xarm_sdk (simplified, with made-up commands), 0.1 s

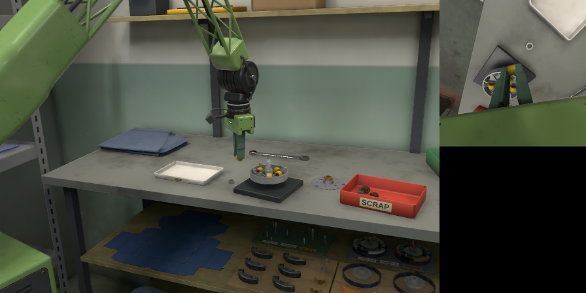R 861 -25 91, -1 1 -100, 56 83 0, 13. Base. Camera -145 -722 511, 76 58 -30, 60 -80 -4
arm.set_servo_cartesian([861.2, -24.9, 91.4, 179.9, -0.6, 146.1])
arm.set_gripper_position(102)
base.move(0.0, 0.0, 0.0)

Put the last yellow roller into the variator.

arm.set_servo_cartesian([863.7, -70.8, 89.4, 180.0, -0.1, 150.1])
arm.set_gripper_position(0)
base.move(-0.1, 0.0, 0.0)
